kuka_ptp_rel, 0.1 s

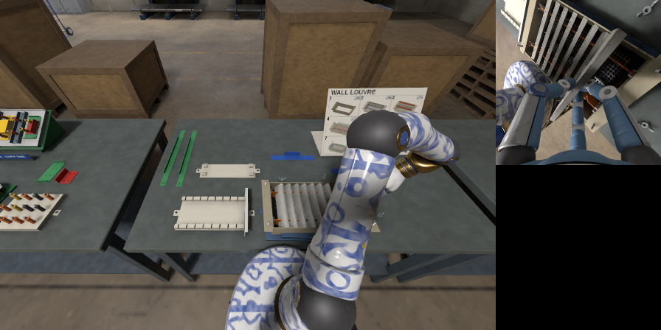R joints 14 42 -51 95 45 98 12, 381 -220 991, 0 60 -80, 1 -80 -60, 1, tips 0 -13 146, 4 3 146, -7 3 146. Torso joints 525. Base. Head 0 49. Camera 18 150 1547, 66 0 -75, 0 -100 0

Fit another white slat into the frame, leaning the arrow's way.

PTP_REL {A1 1.15, A2 1.45, A3 0.82, A4 -0.70, A5 0.49, A6 -0.12, A7 -0.66}
GRIP(1.0)
